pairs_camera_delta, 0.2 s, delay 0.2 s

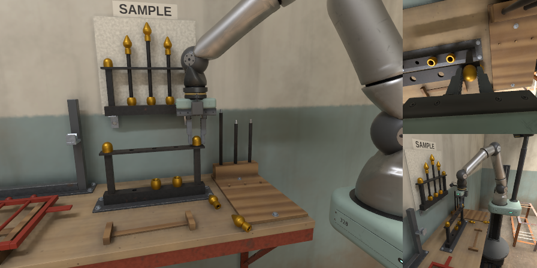R -14 17 675, 2 98 20, 99 -5 13, 26. Base. Camera 312, -1 -98 -19

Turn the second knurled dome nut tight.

position x=+0 y=+0 z=+0 rotation rx=+0.7 ry=+49.7 rz=+9.9 grip=-26 | base forward=+0 left=+0 turn_left=+0.0
